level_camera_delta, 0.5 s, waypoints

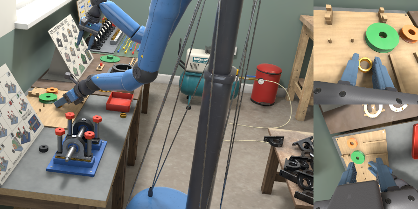R -289 575 1883, -28 96 2, 95 28 -11, 44. L -371 812 1731, -74 62 27, 34 0 94, 30. Base. Camera 832, 4 41 91, 100 -9 0

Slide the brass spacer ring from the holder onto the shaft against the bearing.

L501490495501498498470 B500500500
